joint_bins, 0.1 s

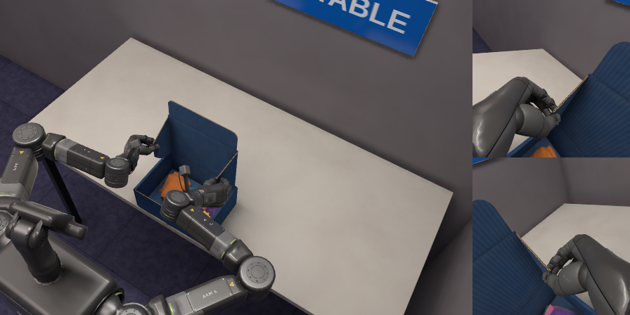R joints 87 36 -86 120 23 -100 159, 550 -120 1052, 74 36 -57, 44 -90 0, 0, tips 17 42 123, 16 57 125, 4 56 124, -12 52 120, -28 54 109. L joints 87 37 -86 121 24 -102 159, 546 133 1051, 74 -34 -58, -42 -91 -1, 0, tips 18 -42 123, 20 -59 126, 4 -55 124, -12 -54 120, -27 -54 110. Torso joints 283. Base. Camera -141 -565 2297, 52 29 -81, 54 -84 4

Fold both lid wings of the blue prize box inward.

128 124 128 125 128 126 129 0 128 128 128 128 128 128 128 128 128 128 128 128 128 128 128 128 123 129 124 129 124 130 0 127 128 128 128 127 129 128 128 128 128 128 128 128 128 128 128 128 128 128
